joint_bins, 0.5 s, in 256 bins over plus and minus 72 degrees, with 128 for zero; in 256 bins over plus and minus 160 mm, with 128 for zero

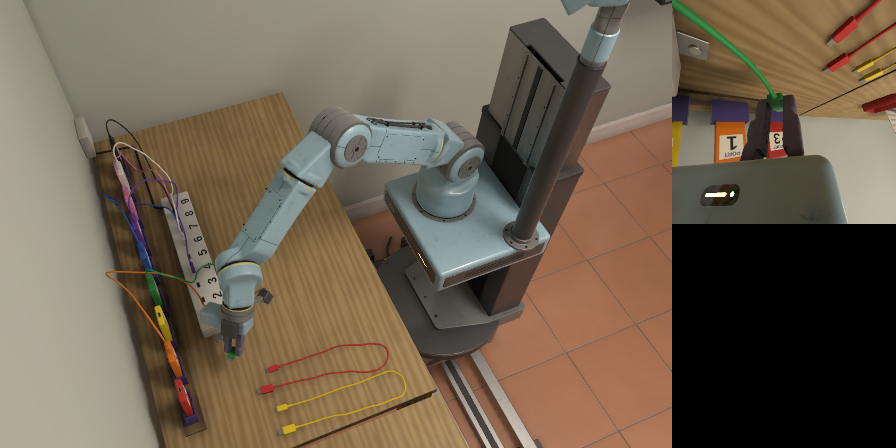R joints -10 49 12 79 4 38 -50, 692 249 66, 25 37 -90, -74 67 7, 15. Torso joints 456. Base. Camera 727 872 1303, -23 -55 -80, -93 38 0

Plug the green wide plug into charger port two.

118 113 115 155 176 78 195 0 128 128 128 128
